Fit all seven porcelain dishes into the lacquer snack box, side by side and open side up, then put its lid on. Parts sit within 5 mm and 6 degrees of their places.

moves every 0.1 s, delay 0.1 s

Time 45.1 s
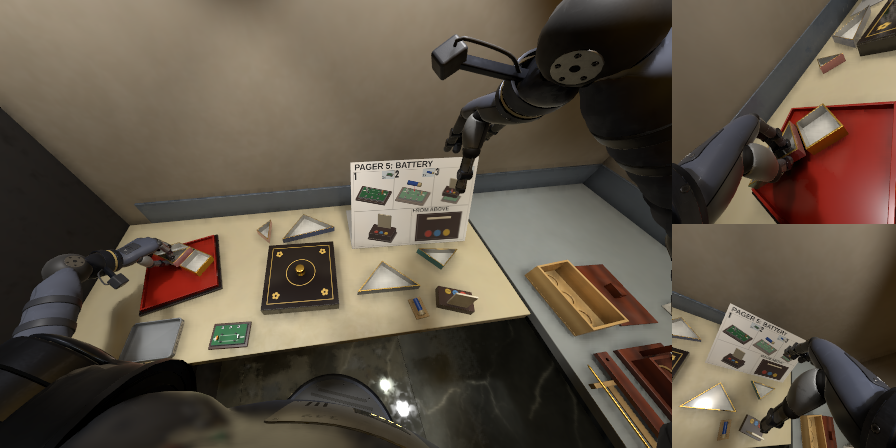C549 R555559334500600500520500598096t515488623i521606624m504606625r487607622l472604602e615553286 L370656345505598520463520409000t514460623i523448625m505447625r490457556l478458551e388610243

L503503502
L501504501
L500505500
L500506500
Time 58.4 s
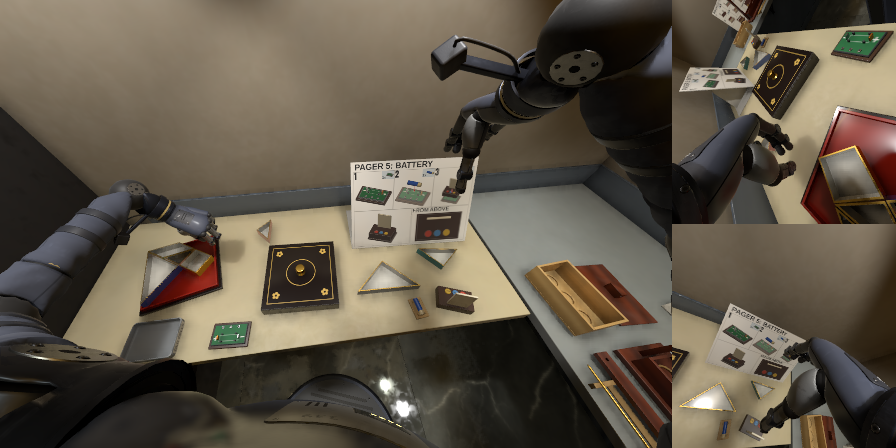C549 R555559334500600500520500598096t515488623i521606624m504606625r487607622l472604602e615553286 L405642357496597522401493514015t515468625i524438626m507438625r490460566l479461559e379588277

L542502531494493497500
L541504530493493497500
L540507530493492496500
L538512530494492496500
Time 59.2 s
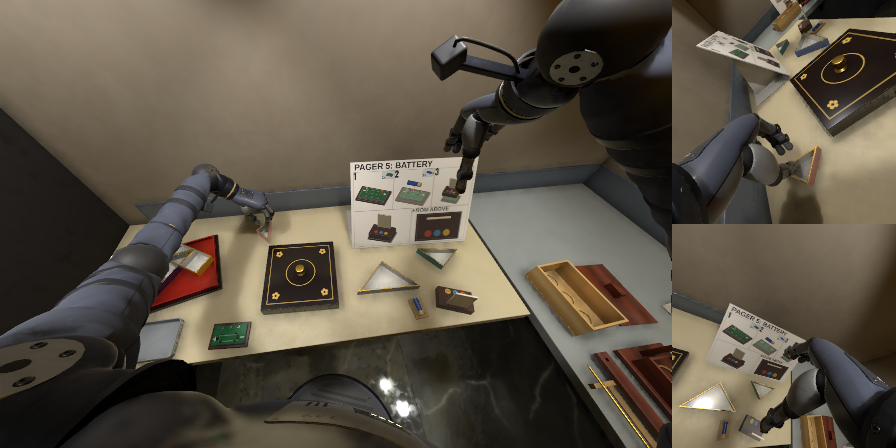C549 R555559334500600500520500598096t515488623i521606624m504606625r487607622l472604602e615553286 L439652382505600500400505492015t515468625i524438626m507438625r490460566l479461559e411598306

hold
hold
L500500500500500500500
hold
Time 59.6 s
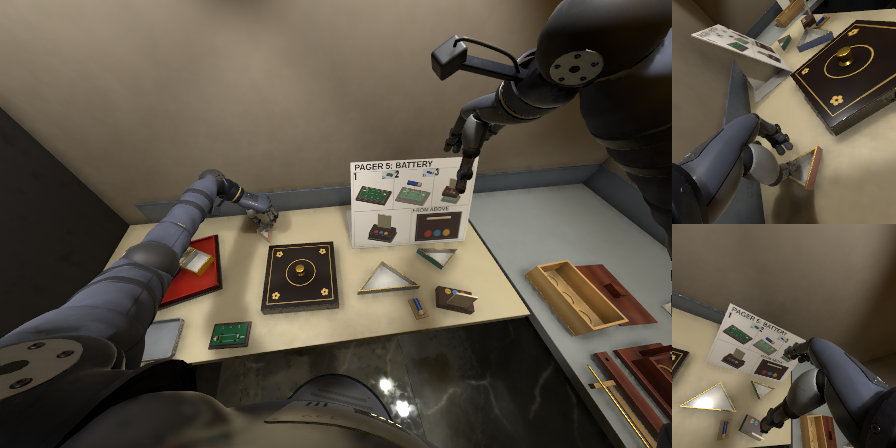C549 R555559334500600500520500598096t515488623i521606624m504606625r487607622l472604602e615553286 L440655383505600500401505491015t515468625i524438626m507438625r490460566l479461559e412598307

hold
L500503500
L501509500500500499500
L501514500
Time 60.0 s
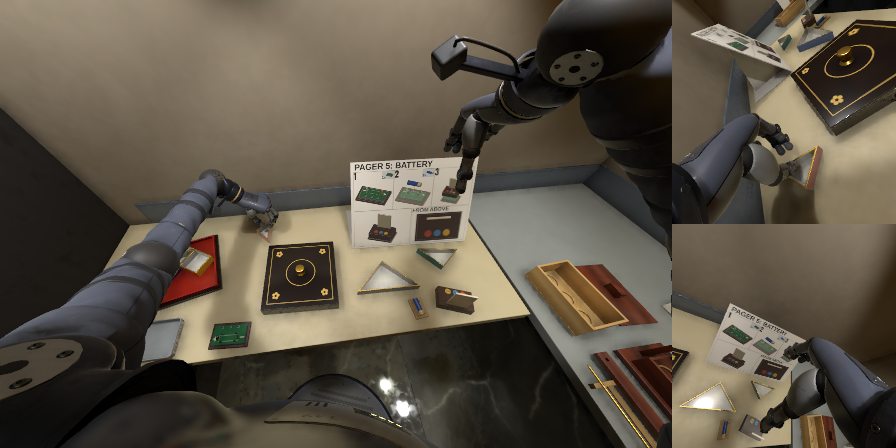C549 R555559334500600500520500598096t515488623i521606624m504606625r487607622l472604602e615553286 L440656383506600500401506491015t515468625i524438626m507438625r490460566l479461559e413598308

L500515500t500498500i500502500m500501500
L500512500t500493500i500506500m500505500
L500509500i500506500
L500506499t499493500i500507500m500505500
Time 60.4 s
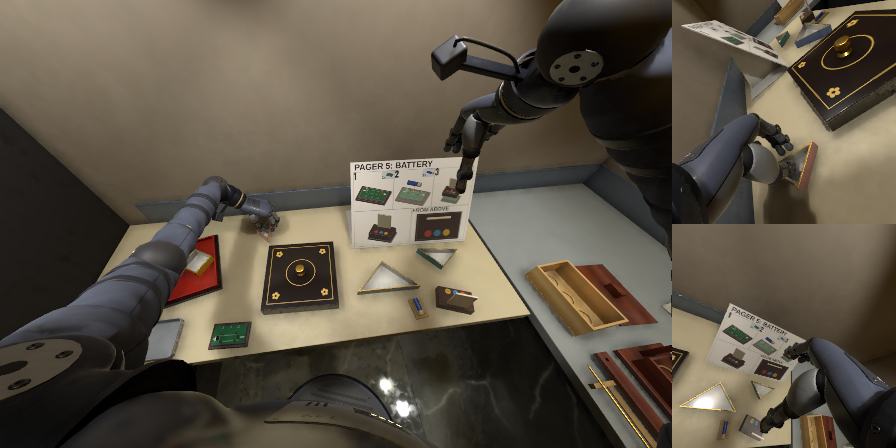C549 R555559334500600500520500598096t515488623i521606624m504606625r487607622l472604602e615553286 L441662383507600500401507491008t516464625i524442626m507441625r490460566l479461559e416599309

L500503499t499494499i500507499m500505500
Lm500505500
L500501500i499503499m500501500
Lt501488496i498505498m499503498r500500499l500500499
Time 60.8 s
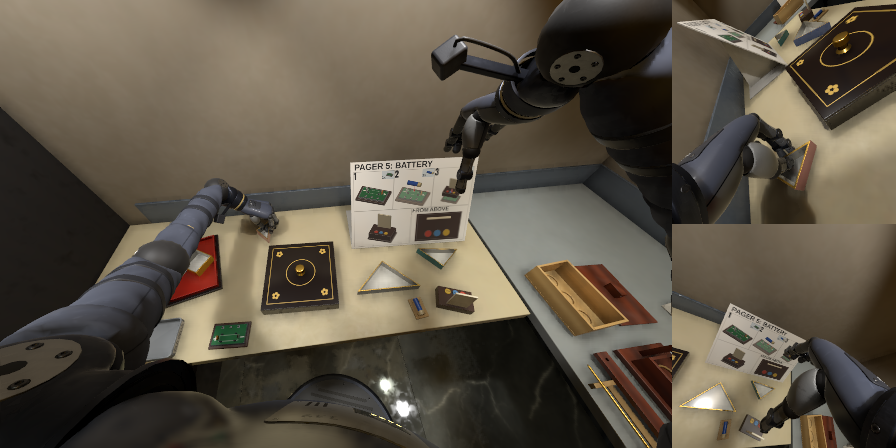C549 R555559334500600500520500598096t515488623i521606624m504606625r487607622l472604602e615553286 L441663383506600500401506491000t515461625i525447626m507446626r490460566l479461559e416599309

Lt502481493i497509497m499506496r500500497l500500497
Lt503477491i497511496m499508495
L500496500t503479491i497511495r500500497l501499497
L500489500i497512495m499509495r500500497
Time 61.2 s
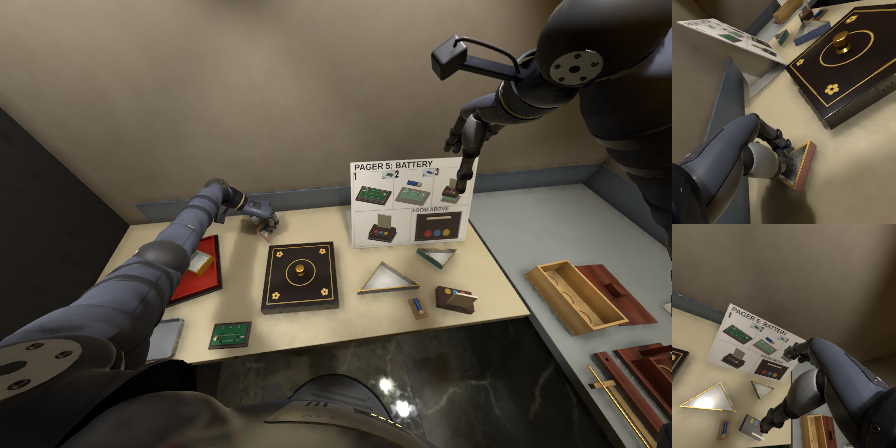C549 R555559334500600500520500598096t515488623i521606624m504606625r487607622l472604602e615553286 L441663383506600500401506491000t515459625i524447626m506446625r490460563l479461557e416599309

L498478498i497511495l501499498
L495468494500499500500r500500497l500500498
L487465485501496500500
L479470474500494500500r500499497l500500498
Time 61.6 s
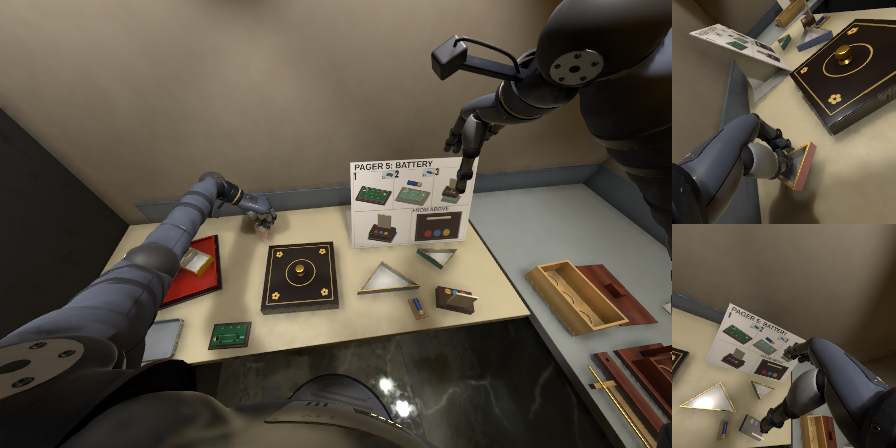C549 R555559334500600500520500598096t515488623i521606624m504606625r487607622l472604602e615553286 L439653381506600501401506490000t514459624i524447626m505446625r490460560l479460554e406599302

L472478466500494499500e457497461
L469486463500493499500e457493458
L468493461499493499500r500499498l500499499
L467497461499493500500
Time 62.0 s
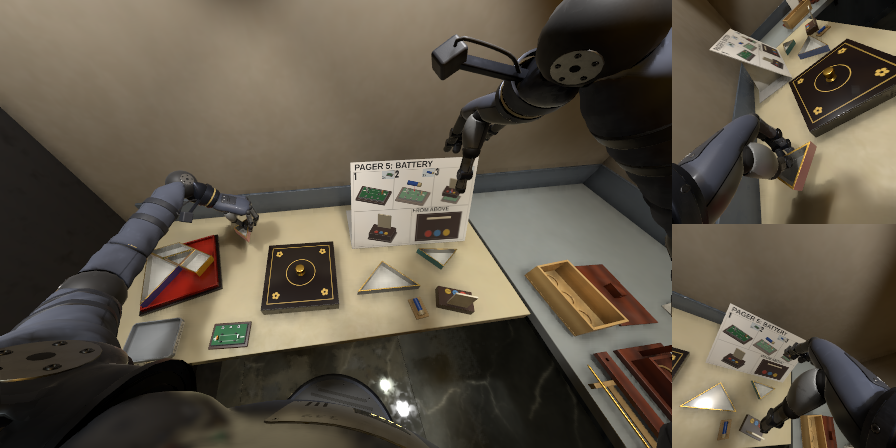C549 R555559334500600500520500598096t515488623i521606624m504606625r487607622l472604602e615553286 L426644366506600502402506479000t514459624i524447626m505446625r490459558l479460552e388597284

L467500461500493500500
L468502461500493499500r500498499l500499499
L470506464499494500500
L473511468499494500500
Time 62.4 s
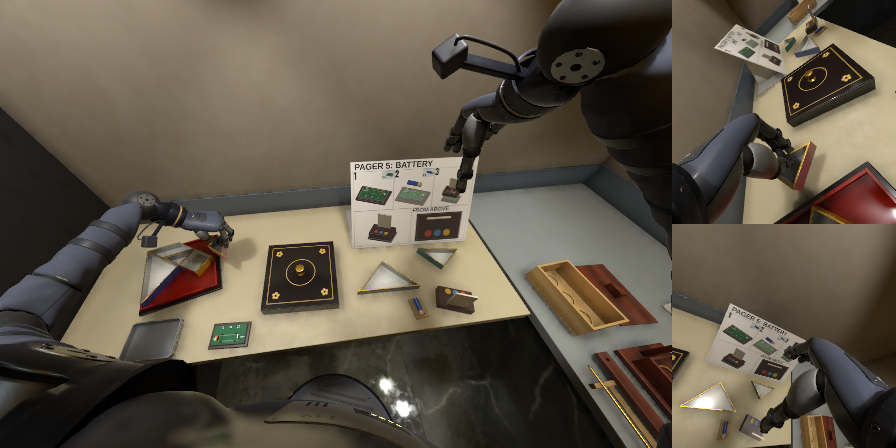C549 R555558334500600500520500598096t515488623i521606624m504606625r487607622l472604602e615553286 L412644349506600503405507469000t514459624i524447626m505446625r490457556l478458551e375588264

L481514477499495500500
L490516487499497500500
L496512495
L499505498
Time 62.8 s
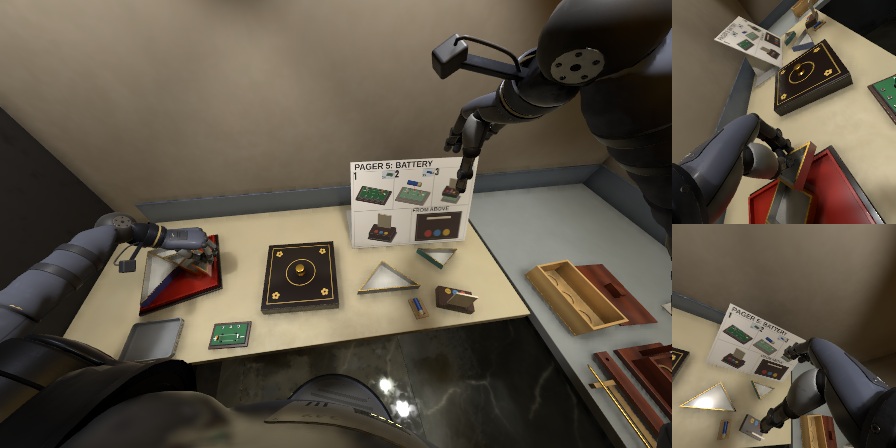C549 R555558334500600500520500598096t515488623i521606624m504606625r487607622l472604602e615553286 L405649341506600503407507463000t514459624i524447626m505446625r490457556l478458551e374588257

hold
hold
L500500500500499500500
L500501499498497499500
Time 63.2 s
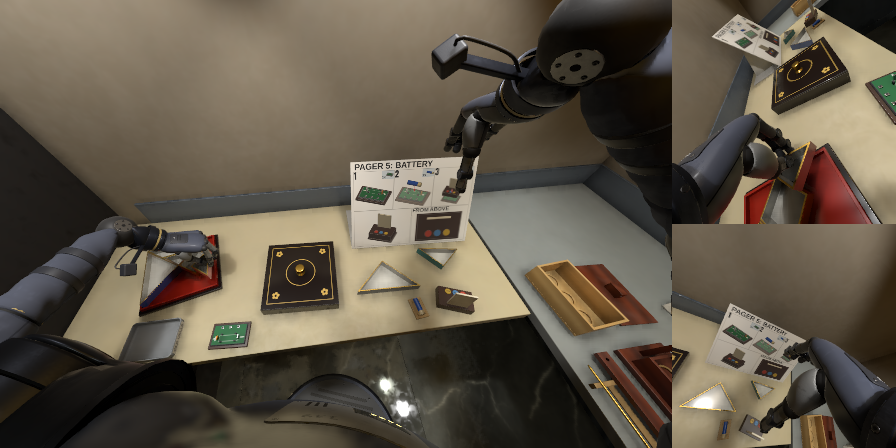C549 R555558334500600500520500598096t515488623i521606624m504606625r487607622l472604602e615553286 L404651340506600502407506463000t514459624i524447626m505446625r490457556l478458551e374589257

L500503498497496499500
L500506498498497499500
L501508499
L501507500
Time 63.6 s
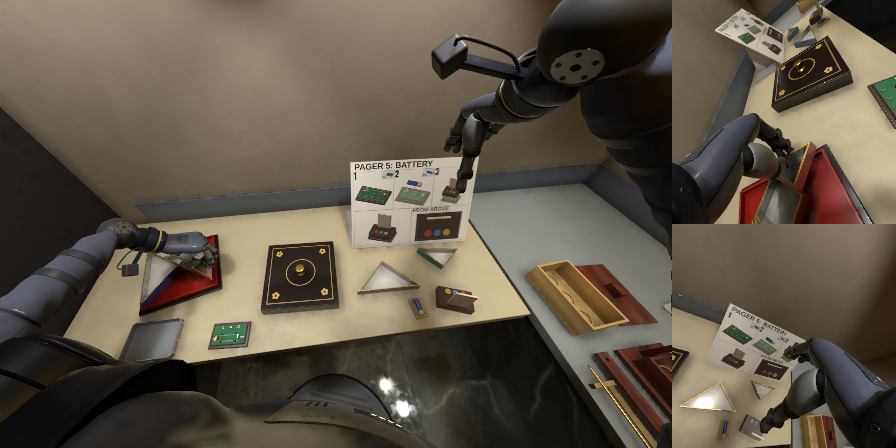C549 R555558334500600500520500598096t515488623i521606624m504606625r487607622l472604602e615553286 L404652339507600499409506459000t514459624i524447626m505446625r490457556l478458551e374589256

L500506500
L497504501
L495503502
L497503501
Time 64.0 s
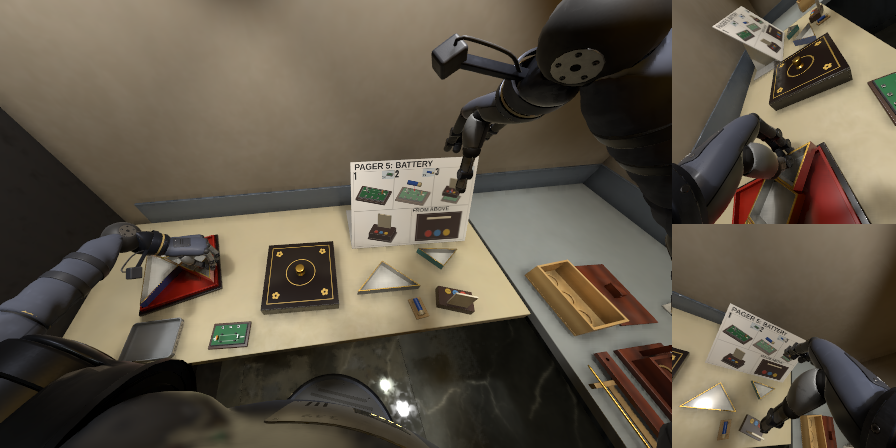C549 R555558334500600500520500598096t515488623i521606624m504606625r487607622l472604602e615553286 L404655340508600499409507459000t514459624i524447626m505446625r490457556l478458551e375591257

L499504500
L500505500t502480492
L501506500
L502506500
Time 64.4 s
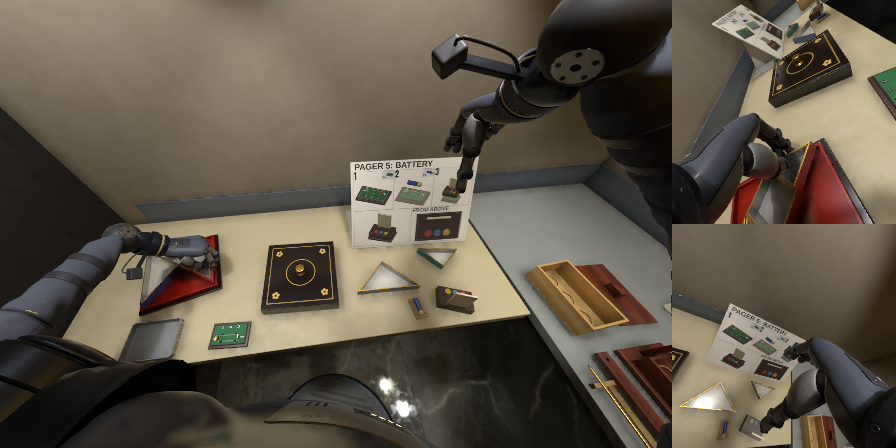C549 R555558334500600500520500598096t515488623i521606624m504606625r487607622l472604602e615553286 L403657340508600499409507459000t514459624i524447626m505446625r490457556l478458551e376592258

L502505500
L501504499
L501504499t502484494i498509497m500507497
Lt501495498i499503499m500502499
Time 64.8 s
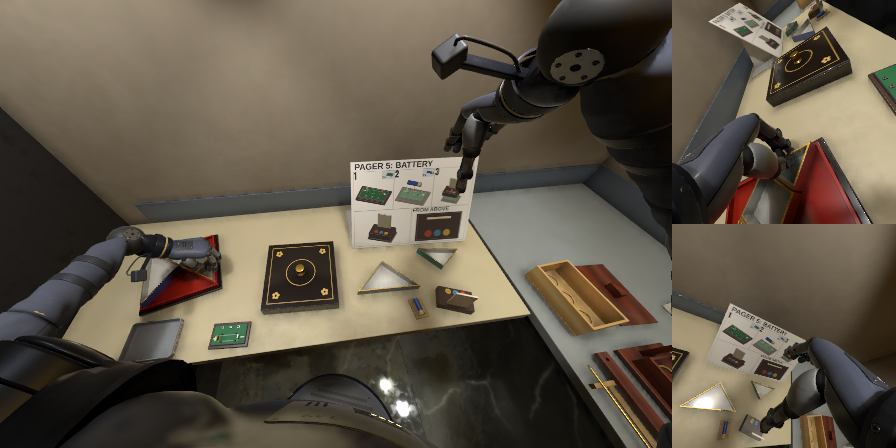C549 R555558334500600500520500598096t515488623i521606624m504606625r487607622l472604602e615553286 L404660340508600500409507459000t514459624i524447626m505446625r490457556l478458551e377594257

L500500500t500501500i500499500m500499500
Lt500502500i500498500m500498500
Lt500503500i500497500m500497500
L500499500t500504500i500496500m500496500
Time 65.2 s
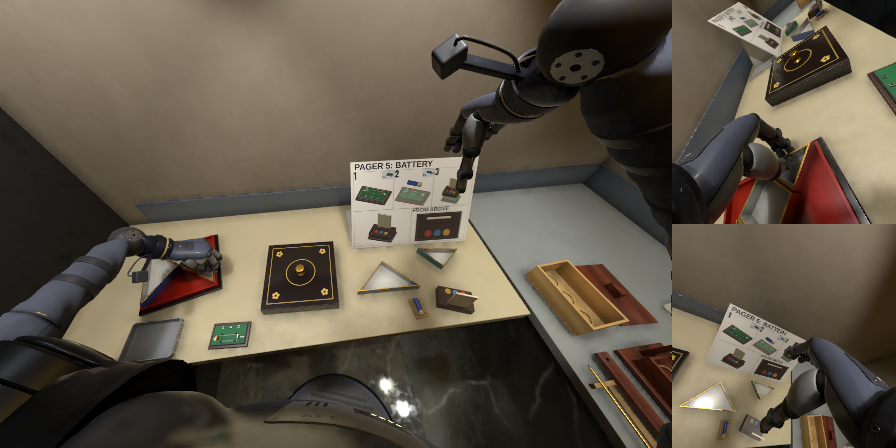C549 R555558334500600500520500598096t515488623i521606624m504606625r487607622l472604602e615553286 L404660340508600500409507459002t514462625i524445626m505444625r490457556l478458551e377594258

Lt500507500i500493500m500494500r500502504l501502503
Lt501505500m500497500l501503505
Li500497500r500502507l501502506
L500497500r500500504
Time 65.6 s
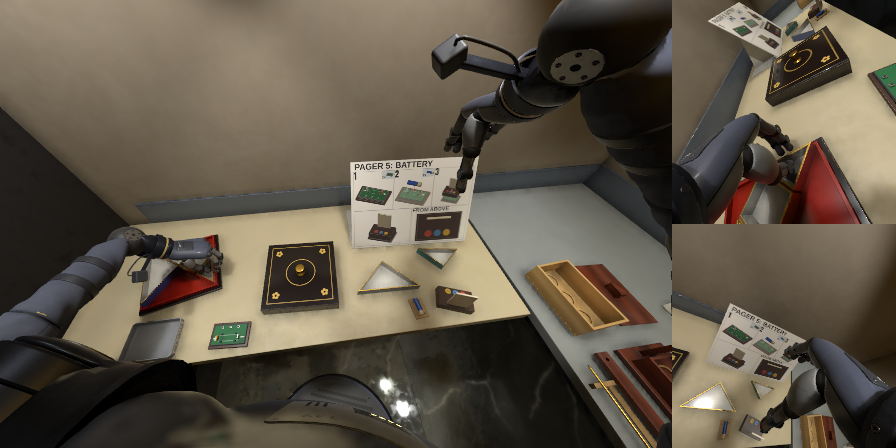C549 R555558334500600500520500598096t515488623i521606624m504606625r487607622l472604602e615553286 L404660340508600500409507459014t514468625i524438626m505439625r490459560l479460554e377594258

L500487500m501499501r500500504l500500504
L505477499500503501500l500500502
L519471498500510501500m501500500r500500502l500500502
L534471497499517502500e495485515
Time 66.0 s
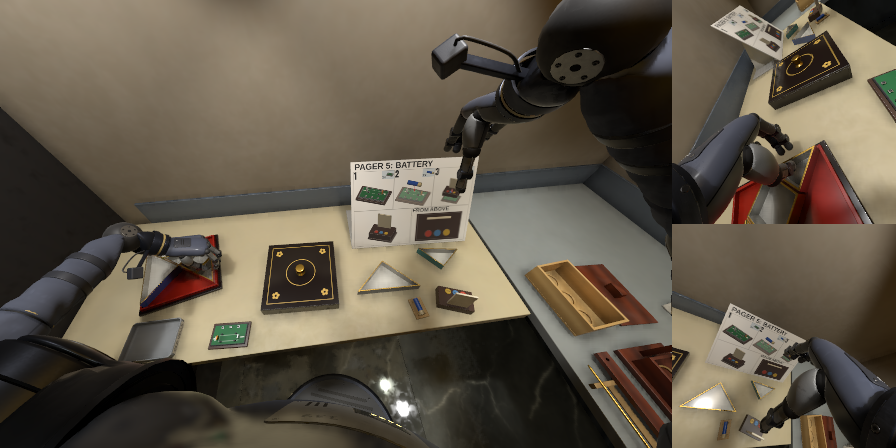C549 R555558334500600500520500598096t515488623i521606624m504606625r487607622l472604602e615553286 L405654340507600500408506460015t515468625i524438626m506438626r490459564l479461559e375591257

L545478496499521503500r500501501
L550486495500521502500
L553491494500520501500
L553493494500520502500
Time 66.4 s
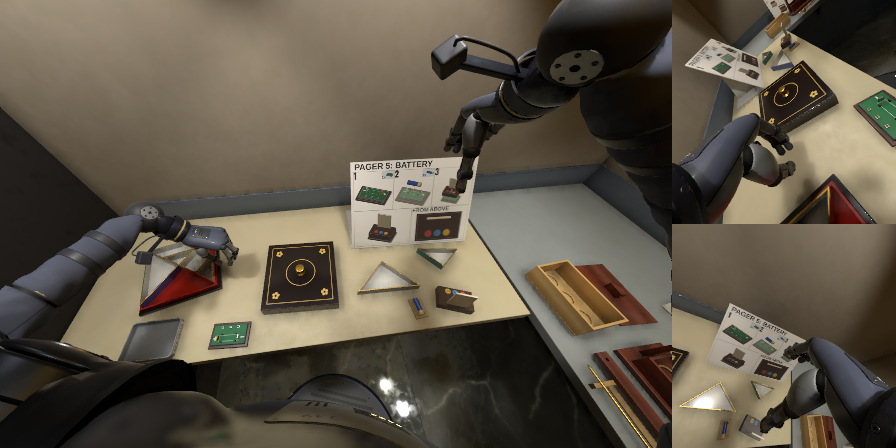C549 R555559334500600500520500598096t515488623i521606624m504606625r487607622l472604602e615553286 L426644337502600497400502492015t515468625i524438626m507438625r490460566l479461560e377590268

L554495494500520502500
L554496494500519502500
L554497495501519502500
L554498495501519501500
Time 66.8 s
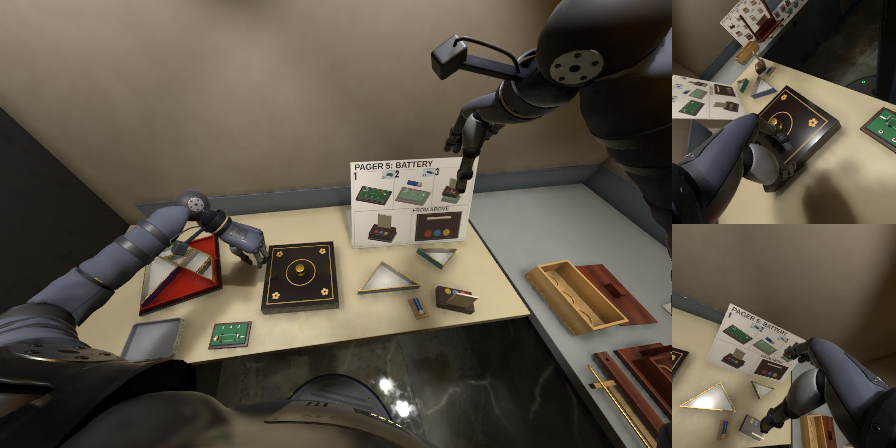C549 R555559334500600500520500598096t515488623i521606624m504606625r487607622l472604602e615553286 L450642335497600498403498523015t515468625i524438626m507438625r490460566l479461560e388599281

L554498494501519501500
L553499493501518501500
L553500493501518501500
L554500494502519502500
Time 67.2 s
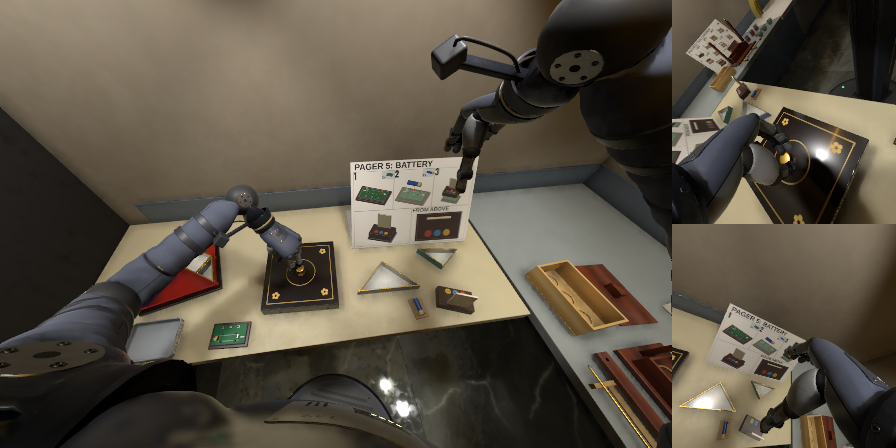C549 R555559334500600500520500598096t515488623i521606624m504606625r487607622l472604602e615553286 L473642332495600500413495550015t515468625i524438626m507438625r490460566l479461560e405607294

L554500494502519502500
L553501494502518501500
L553502494502518501500
L553502493502519500500
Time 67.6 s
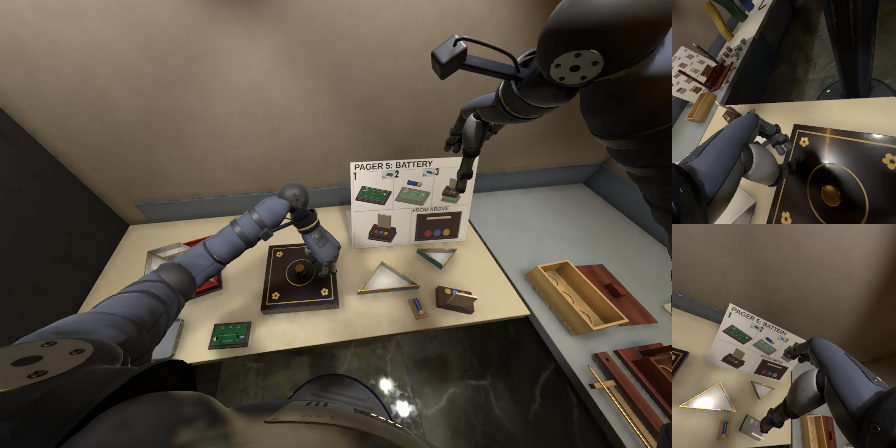C549 R555559334500600500520500598096t515488623i521606624m504606625r487607622l472604602e615553286 L494642330493600504429492570015t515468625i524438626m507438625r490460566l479461560e421609303

L553503493502520500500
L553505493502520501500
L553506493502520501500e550482518
L552509494503520500500e548474518
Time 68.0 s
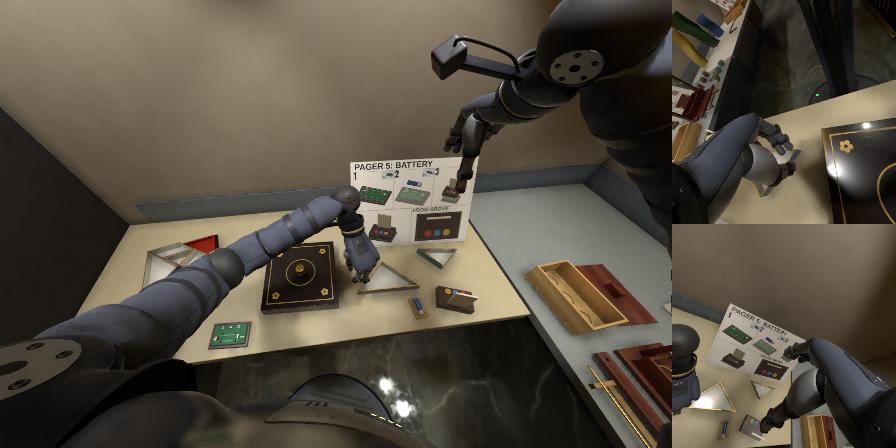C549 R555559334500600500520500598096t515488623i521606624m504606625r487607622l472604602e615553286 L518644327493599509453489588015t515468625i524438626m507438625r490460566l479461560e445607310

L548514495503520500500e552479508
L542518494502519499500e550483501
L528520496502515499500e534486500
L513517499502509499500e518491500
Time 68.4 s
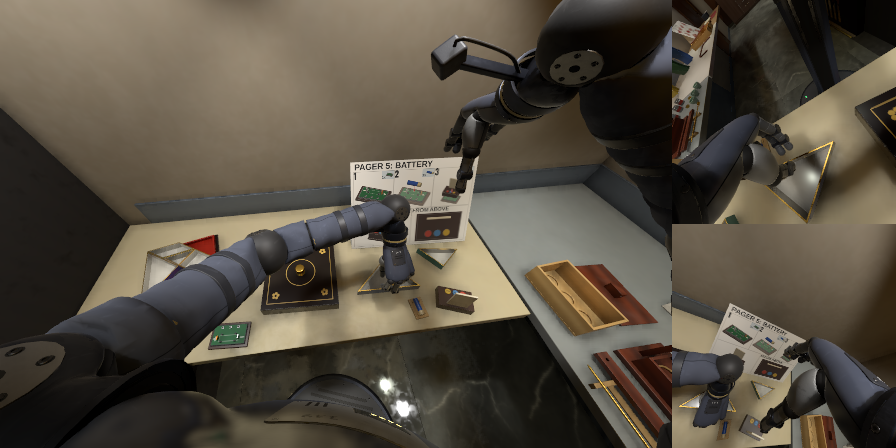C549 R555559334500600500520500598096t515488623i521606624m504606625r487607622l472604602e615553286 L540651324496599514482486597015t515468625i524438626m507438625r490460566l479461560e468598315

L504510500e507497500
L500502500500501499500
hold
hold
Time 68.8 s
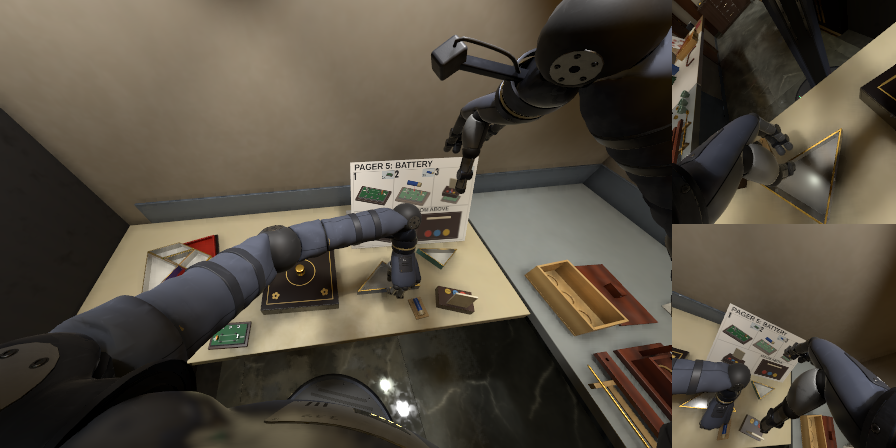C549 R555559334500600500520500598096t515488623i521606624m504606625r487607622l472604602e615553286 L543655324498599516491484598015t515468625i524438626m507438625r490460566l479461560e473595315

L501507499e501499501
L501513500e503497501
L500514500e504496502
L500514500t500495500i500506500m500504500e503496501
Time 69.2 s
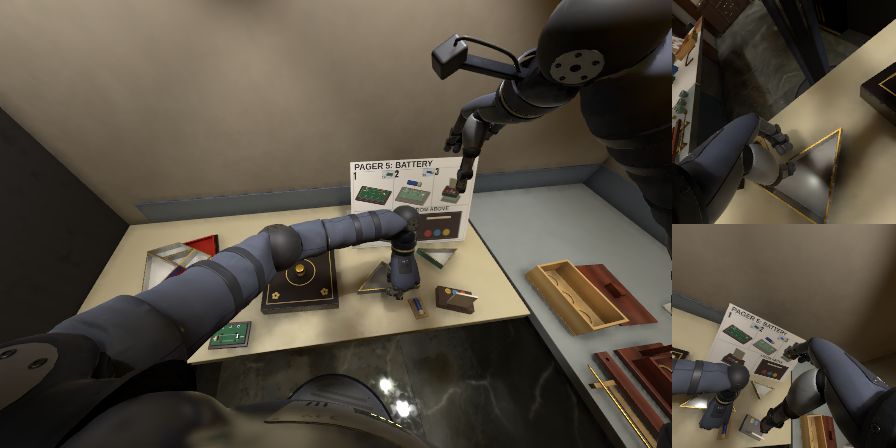C549 R555559334500600500520500598096t515488623i521606624m504606625r487607622l472604602e615553286 L543659324498599516491484598015t515468625i524438626m507438625r490460566l479461560e474594315

L500511500m500505500e503498500
L500508500t500494500i500507499m500505500
L500505500t500495500i500507499m500505500
Lt500495500m500505500
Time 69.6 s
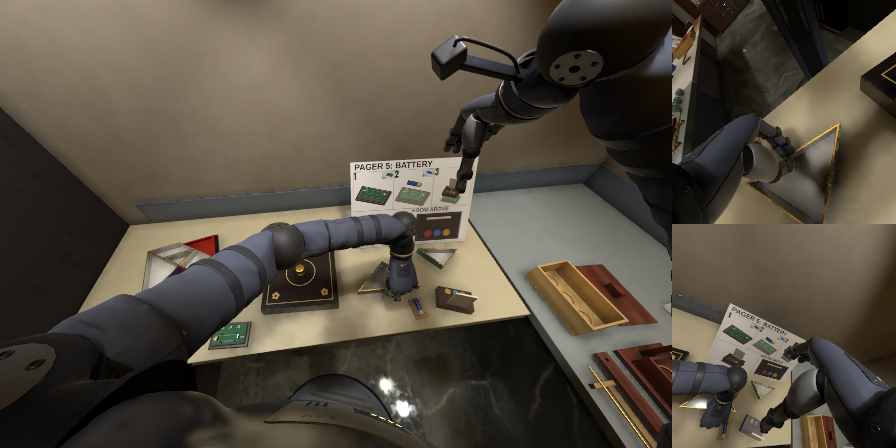C549 R555559334500600500520500598096t515488623i521606624m504606625r487607622l472604602e615553286 L544663324499599516491484598003t515462625i524445626m507444625r490460566l479461560e475594315

L499501500t500499500i500501500m500501500
Lt501491497i498503498m499503498r500500499l500500499
Lt502484493i498507497m499506496r500500497l500500497
Lt503479491i498509496m499508495l501500497
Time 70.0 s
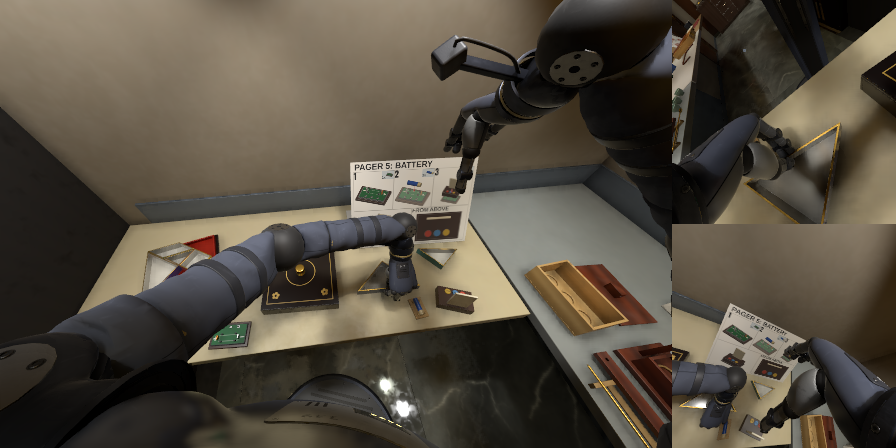C549 R555559334500600500520500598096t515488623i521606624m504606625r487607622l472604602e615553286 L543664324499599516490484598000t515461625i524447625m506446625r490460565l478461559e475594315

L500499500t503481492r500500497
L500492499t502481492i497510496m499508496r500500497l501499498
L499482499l500500498
L492472496r500500497l500500498e484489513
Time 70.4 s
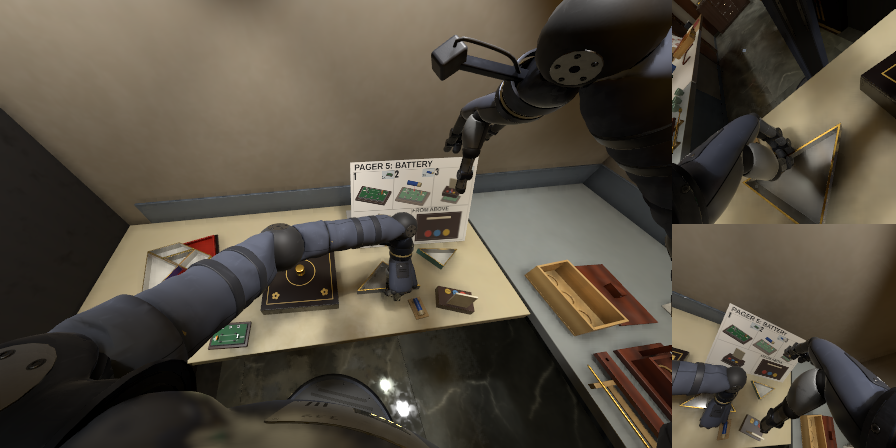C549 R555559334500600500520500598096t515488623i521606624m504606625r487607622l472604602e615553286 L543662324498599516490484598000t515460624i523447625m506447624r490460561l479460556e474593316

L482466491l500500498e472487517
L468469487r500499497l500499498
L457476484499499500500
L451484484l500499498
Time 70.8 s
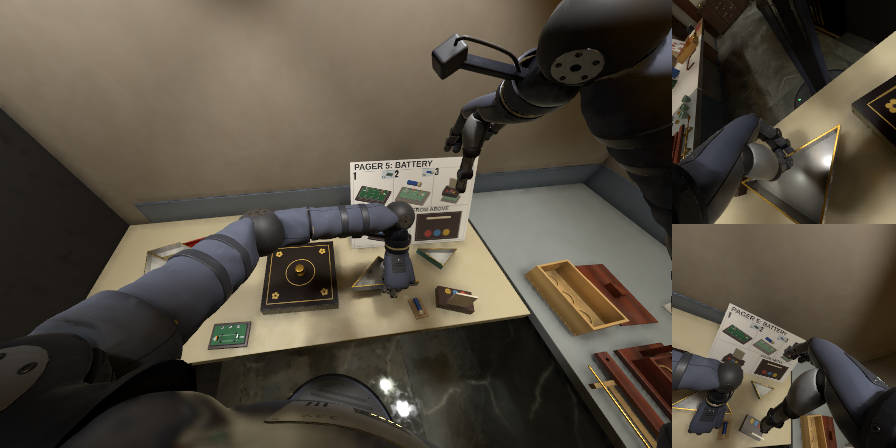C549 R555559334500600500520500598096t515488623i521606624m504606625r487607622l472604602e615553286 L533648320499599516490484598000t514460624i523447625m506447624r491460558l479460553e456589322

L449489485r499499499
L448492486500499501500
L447494488500498501500e446495494
L447496489r500498499l500499499e446493491
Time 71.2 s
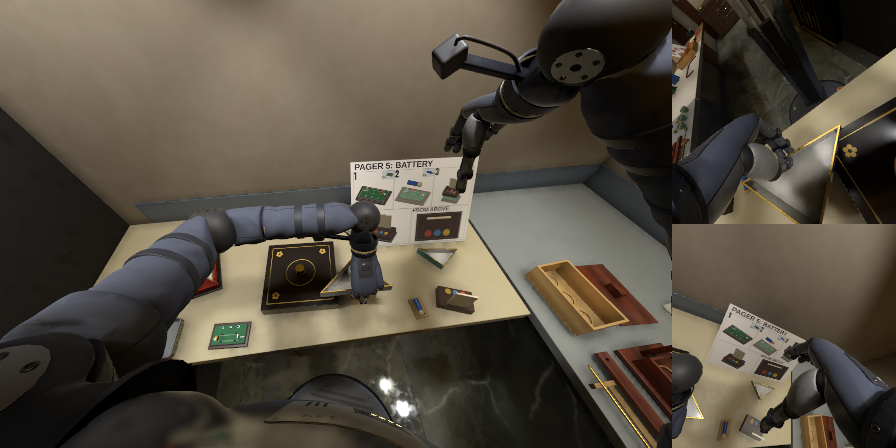C549 R555559334500600500520500598096t515488623i521606624m504606625r487607622l472604602e615553286 L510644313498599516489484598000t514460624i523447625m506447624r490459557l478459551e432588321

L446497490499498500500e447492486
L446498492
L446498494500498501500
L446498495500498501500
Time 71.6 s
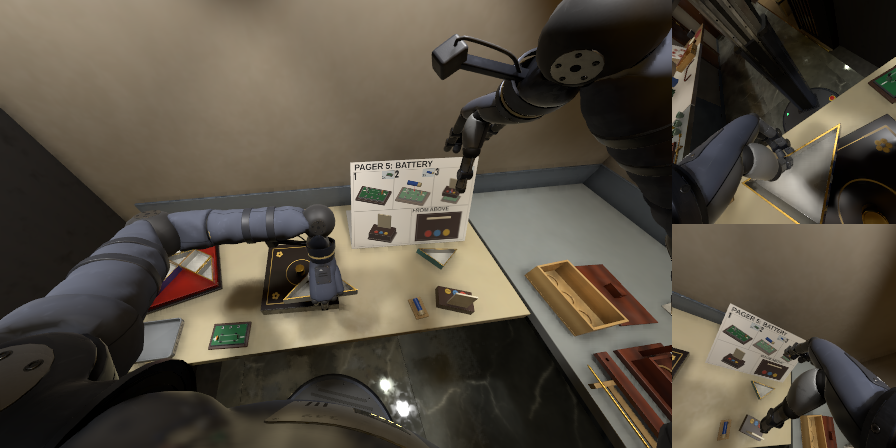C549 R555559334500600500520500598096t515488623i521606624m504606625r487607622l472604602e615553286 L489643310499599516487484598000t514460624i523447625m506447624r490457556l478458551e414586316

L447498496499498501500
L447499497500498500500
L446500498500497500500
L446500499500497501500
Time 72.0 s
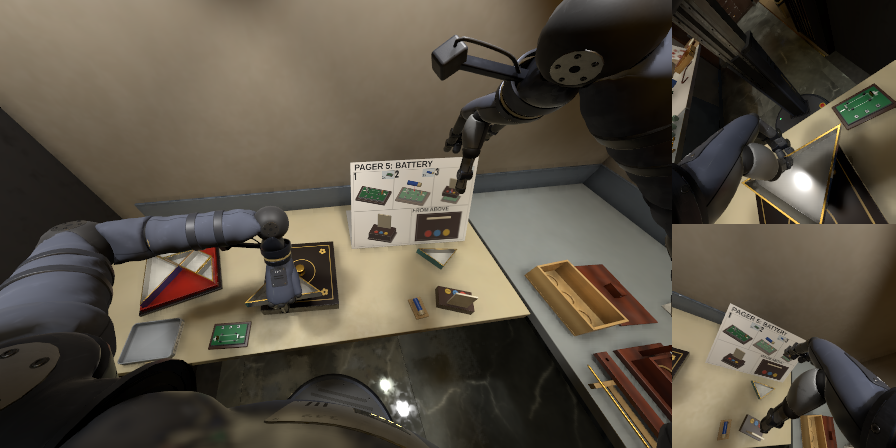C549 R555559334500600500520500598096t515488623i521606624m504606625r487607622l472604602e615553286 L462642308498599516483484597000t514460624i523447625m506447624r490457556l478458551e388577299

L446500501500498501500
L446501502500497501500
L447501503500497501500
L447501504500497500500t502481492m500507497
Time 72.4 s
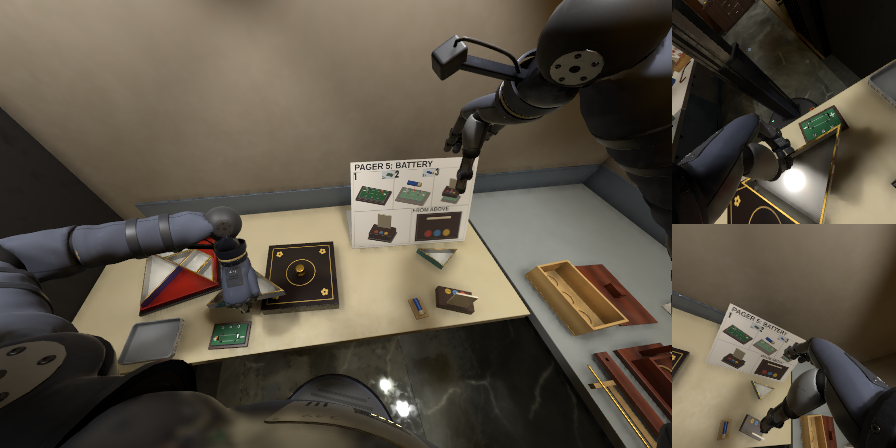C549 R555559334500600500520500598096t515488623i521606624m504606625r487607622l472604602e615553286 L441642309497599515479484597000t514460624i523447625m506447624r490457556l478458551e377569287

L446501505500496500500
L446502506500496501500
L447503508500496501500
L448505509500496500500
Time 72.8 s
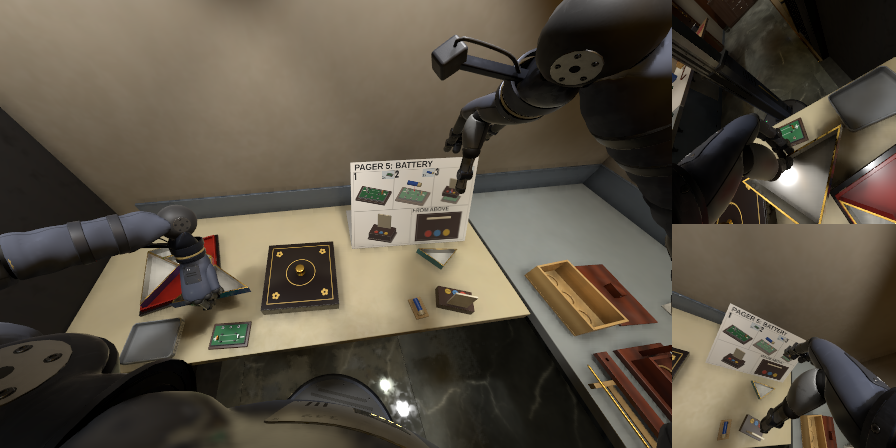C549 R555559334500600500520500598096t515488623i521606624m504606625r487607622l472604602e615553286 L414644312496599515473485595000t514460624i523447625m506446625r490457556l478458551e370559273

L449506511500495500500
L453508512500495501500
L459510511501496501500
L473512508501496501500
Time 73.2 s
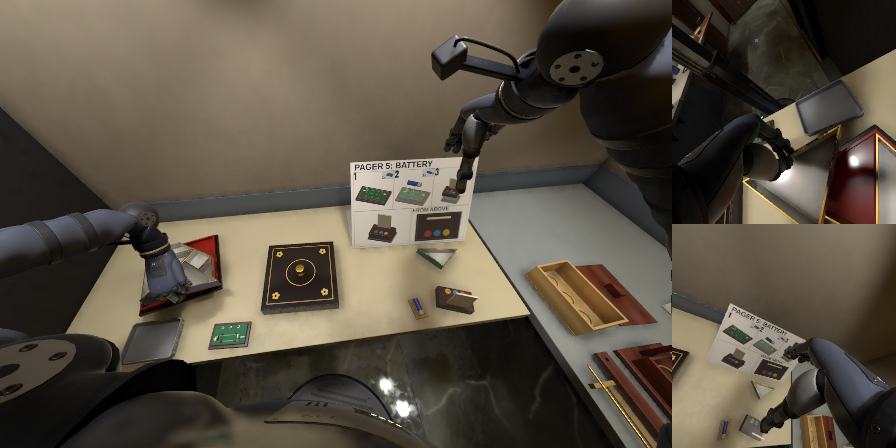C549 R555559334500600500520500598096t515488623i521606624m504606625r487607622l472604602e615553286 L392647317495599514466485593000t514460624i523447625m506446625r490457556l478458551e369557270

L485512505500497501500
L494507502
L499501500
hold
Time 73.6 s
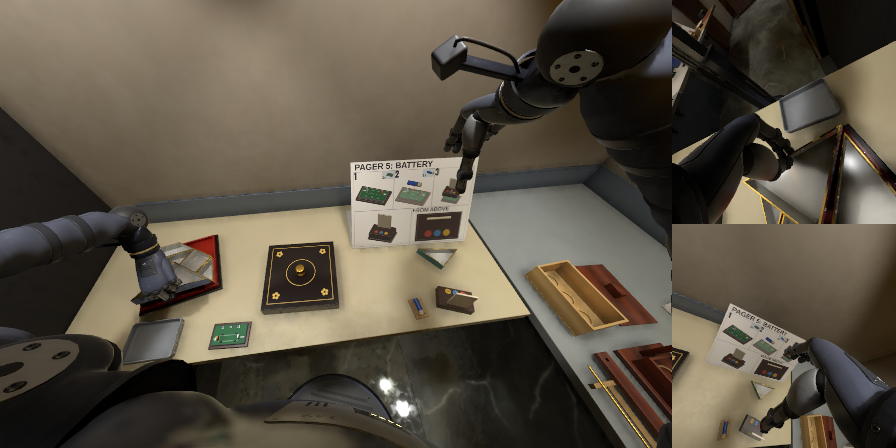C549 R555559334500600500520500598096t515488623i521606624m504606625r487607622l472604602e615553286 L386651318494599514463485592000t514460624i523447625m506446625r490457556l478458551e369559272

hold
L501499499501497500500
L501500499502495499500
L501504499
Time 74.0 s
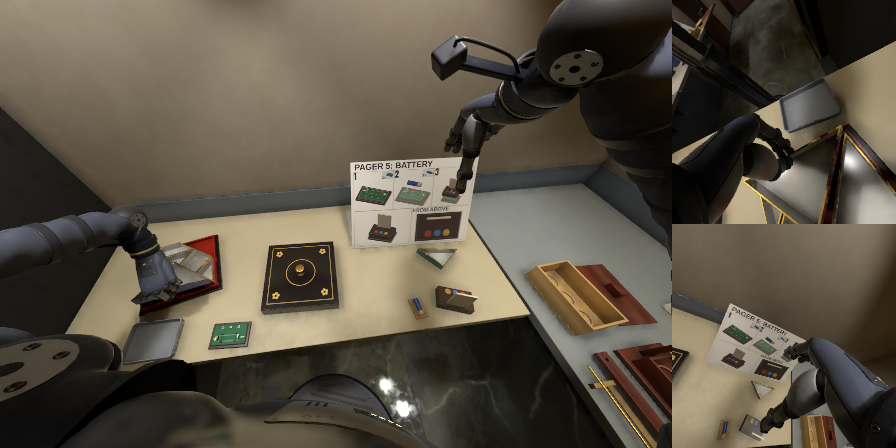C549 R555559334500600500520500598096t515488623i521606624m504606625r487607622l472604602e615553286 L386651318494599515461484591000t514460624i523447625m506446625r490457556l478458551e369558271

L500507499
L500507500
L500506501
L499504503
